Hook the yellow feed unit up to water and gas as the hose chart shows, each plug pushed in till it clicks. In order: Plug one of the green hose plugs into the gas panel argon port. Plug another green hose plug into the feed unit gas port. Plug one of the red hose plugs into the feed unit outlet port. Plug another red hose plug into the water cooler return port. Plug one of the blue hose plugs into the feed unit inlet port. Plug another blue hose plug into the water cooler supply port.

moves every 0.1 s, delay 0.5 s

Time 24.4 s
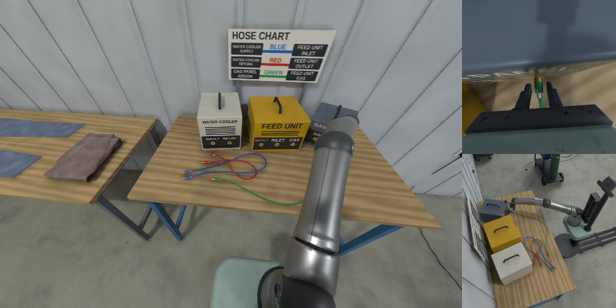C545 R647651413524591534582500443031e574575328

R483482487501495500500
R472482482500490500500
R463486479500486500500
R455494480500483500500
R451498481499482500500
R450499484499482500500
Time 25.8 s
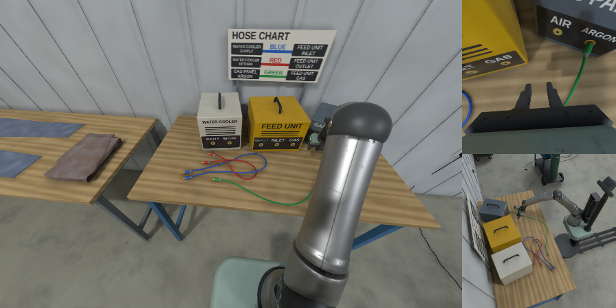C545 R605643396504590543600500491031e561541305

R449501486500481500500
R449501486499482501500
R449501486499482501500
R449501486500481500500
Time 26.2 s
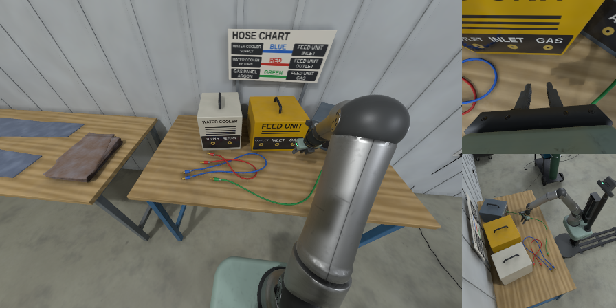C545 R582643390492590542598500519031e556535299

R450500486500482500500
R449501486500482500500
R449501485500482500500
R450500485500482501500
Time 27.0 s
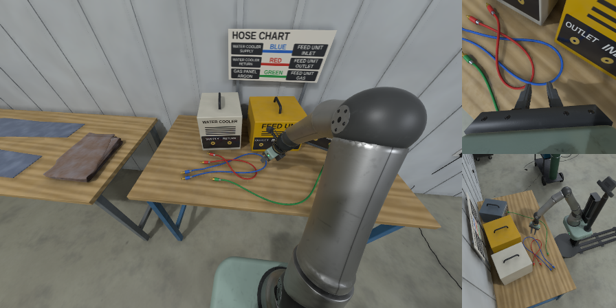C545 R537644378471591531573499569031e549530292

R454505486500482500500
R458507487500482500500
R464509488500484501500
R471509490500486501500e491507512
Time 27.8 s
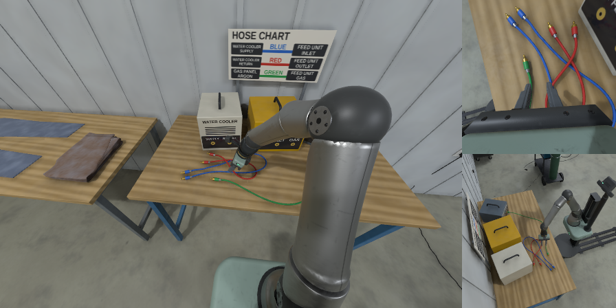C545 R497646366460591512528500596031e542532296

hold
R500500500
hold
hold
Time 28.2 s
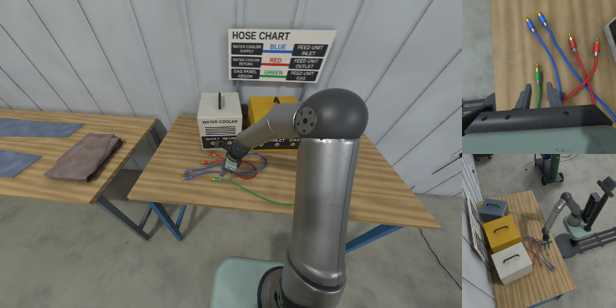C545 R488650363458591505513500599031e539534300

hold
R497506500500501500500
R494513500
R490520500500502500500
R488524500500502500500
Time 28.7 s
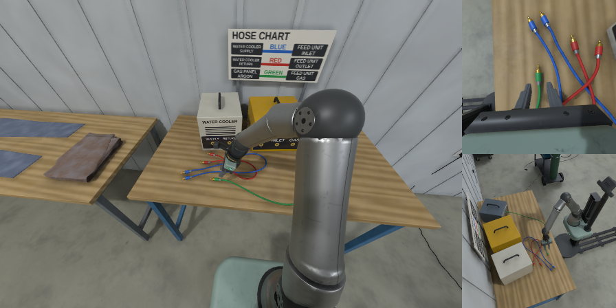C545 R487650363458591505511500599031e539534301

R489523500
R492519501500501500500
R494514501
R495511501
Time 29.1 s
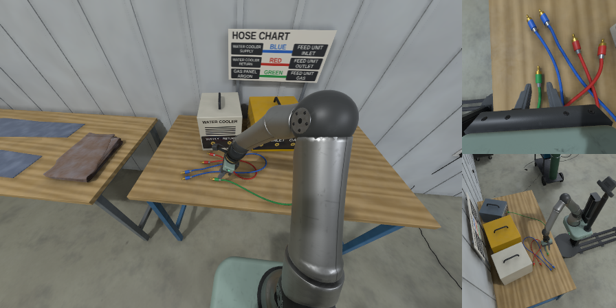C545 R485654363458591505512500599031e538536302

R497506500
R499502500
hold
R500500500500500500470
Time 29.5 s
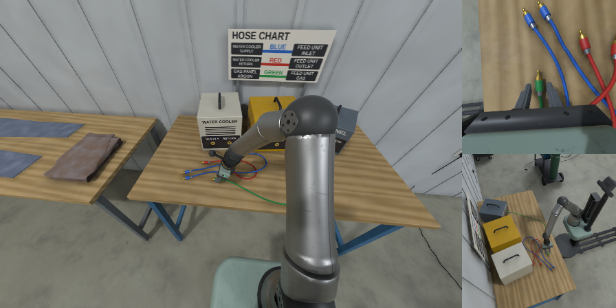C545 R481664363458591506514500599031e536542310

hold
hold
hold
hold
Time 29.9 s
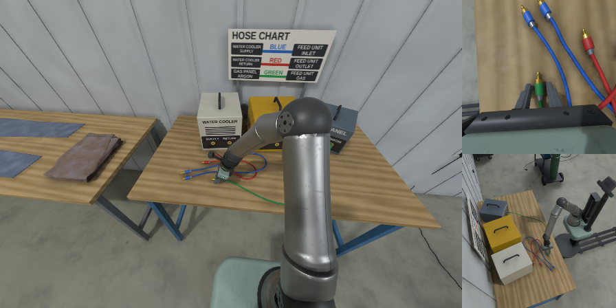C545 R480666363458591506514500599031e536543311

hold
R504493499
R508485499500501500500
R514474502500505500500
R520466505500510500500
R528464507500514500500
R533468509500517500500
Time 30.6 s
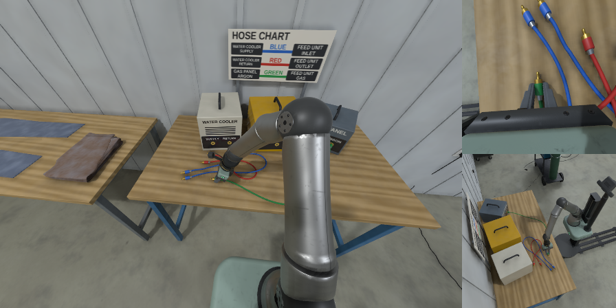C545 R480665363458591506514500599017e536542310

R540478513500518500500
R547487515500518500500
R551495516499518500500
R552499516500517500500
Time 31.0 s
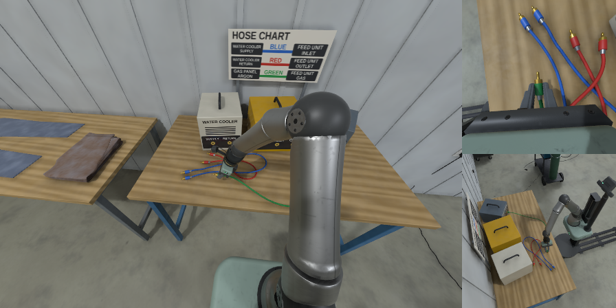C545 R486655364459591510522500598017e538536303

R552501516500516500500
R552501516500516500500e508502502
R553501516500517500500
R552501516500516499500
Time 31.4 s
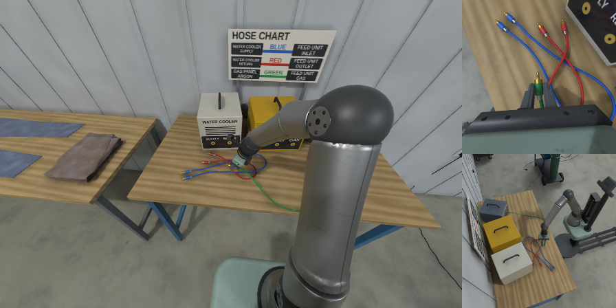C545 R506644370463591521550500586017e543530293

R553501515500516499500
R552501515500516500500
R553501515500517500500
R553501516500517499500
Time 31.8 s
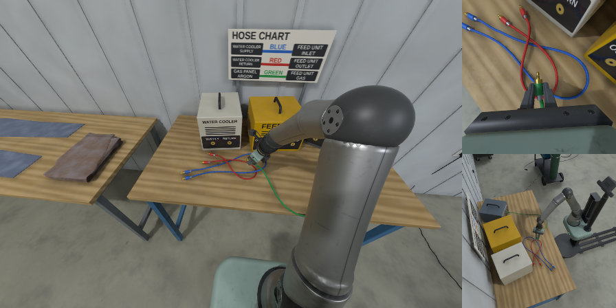C545 R526645376469591529568501573017e546530293

R552502516500516499500
R552502517501516500500
R551505521501518500500
R547508525500518500500
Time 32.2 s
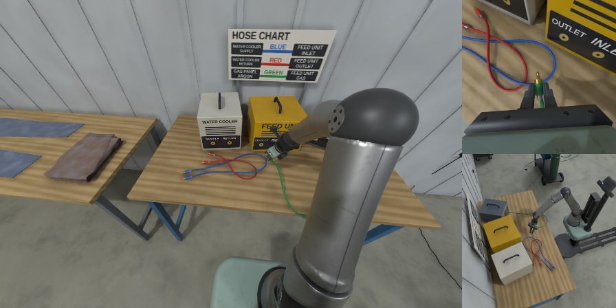C545 R550645383477591535584501554017e552532295

R536512529500516499500
R526513528500514499500
R515511522501510500500
R508508515501506500500
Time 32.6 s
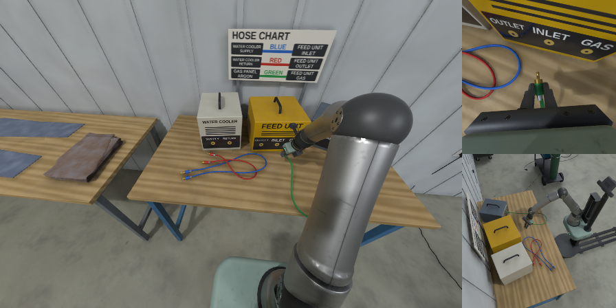C545 R573646390486591540595500532017e557536300

R504504508500503500500
R501502504
R500500501500501500500
hold
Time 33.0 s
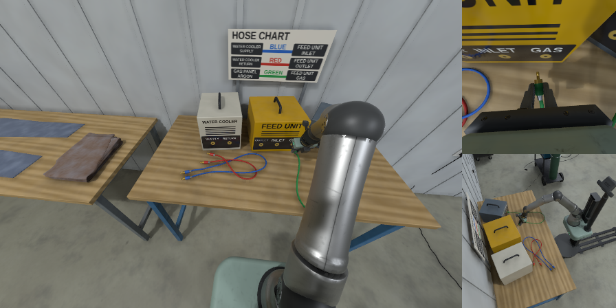C545 R590650401497591541600500507017e559545311

hold
hold
hold
R499500504
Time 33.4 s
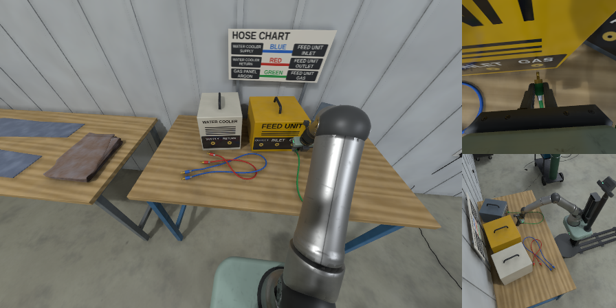C545 R592653406499591542600500501017e559549315

R499500508
R499501509
R500501507
R500500507
R500500508
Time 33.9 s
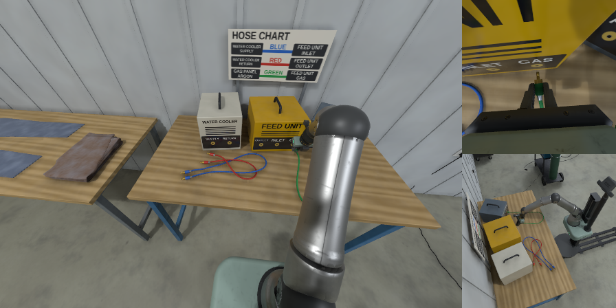C545 R592653406499591542600500501017e558549315

R499500508
R499500509
R499500510
R499500510
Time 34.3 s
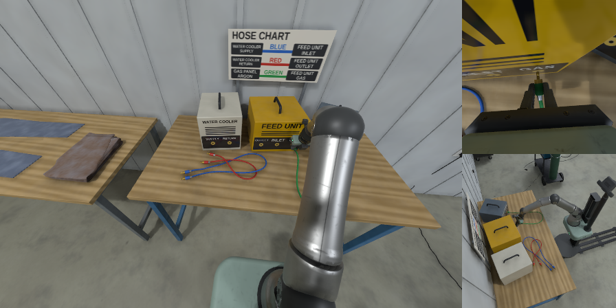C545 R592653409499591542600500501017e558551317

R499500512
R499500513
R499500511
hold
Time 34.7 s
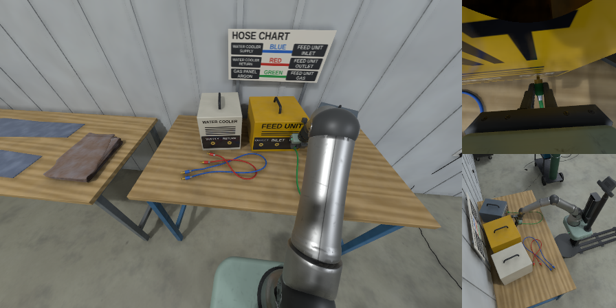C545 R592653412499591541600500500017e558553319

hold
R499500507
R499500504
R499500501e498497498
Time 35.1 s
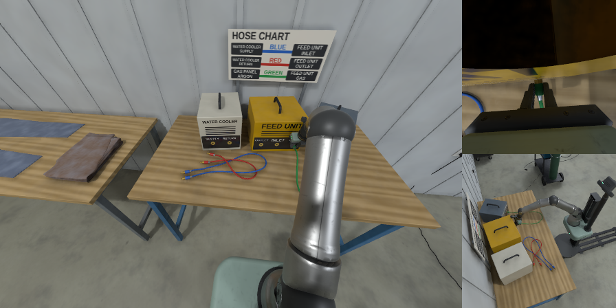C545 R592653414499592540600501501017e558554321

R499500498e498497498
R499500498
hold
R499500498500499500500
hold
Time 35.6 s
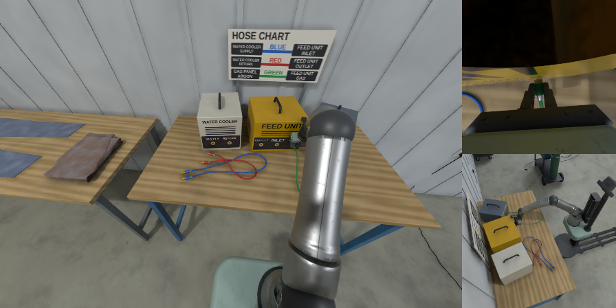C545 R592653414499591541600500501017e558554320

hold
R499500498500500500513
hold
hold
hold
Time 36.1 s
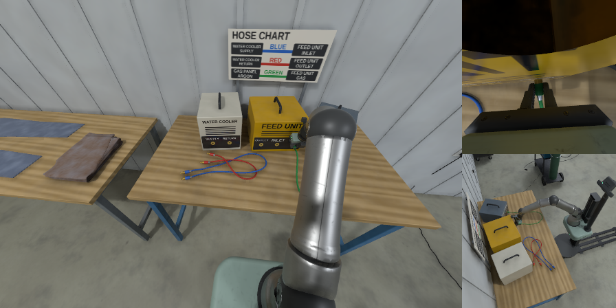C545 R592653413500591542600500501017e557553319

hold
hold
R500494497
R499487493500499500500
R491481486500495500500
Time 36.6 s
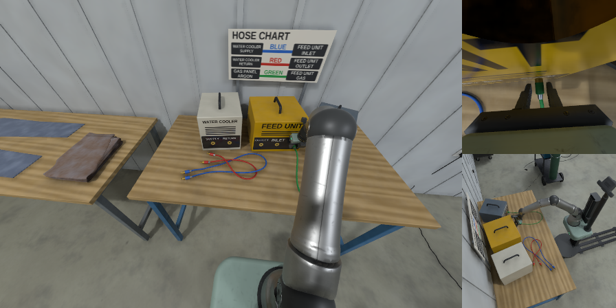C545 R592653413500591542600500501030e557553319

R481479482500491500500
R469483482500486500500
R459490484500483499500
R452496488500484498500
R448498492500485498500
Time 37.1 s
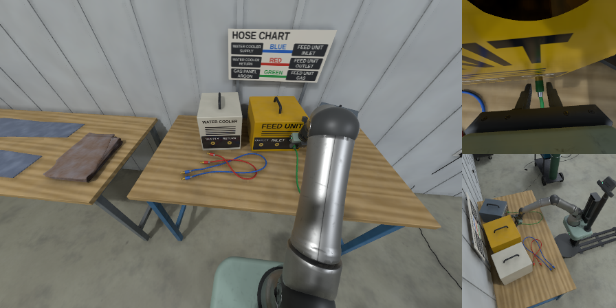C545 R591649411499591542600500502030e556548315

R447500495500486498500
R448501496500487498500
R447501497501487498500
R447501498501487498500
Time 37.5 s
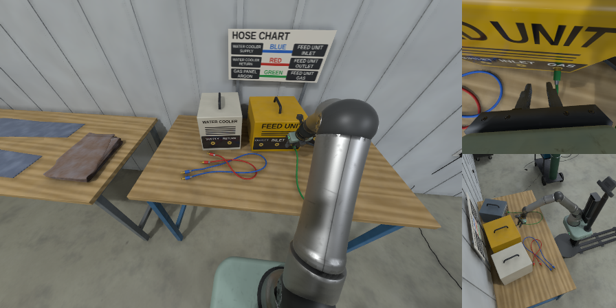C545 R576643403491590542597498524030e553540307

R448501499501487498500e481499501
R447501501501487498500e480500502
R447502502501487498500e482502503
R448502504502487499500e483504505
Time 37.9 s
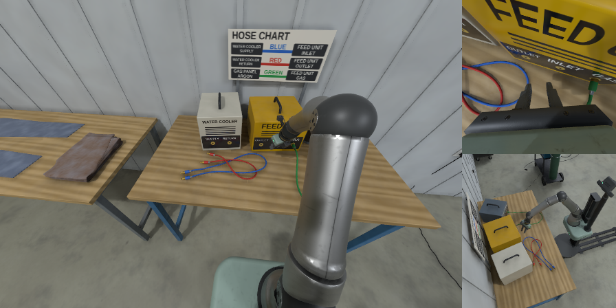C545 R553643401486591540590495543030e546538305

R448501505502487499500e483506506
R448501506502487498500
R448501507502487498500
R447502506502486499500
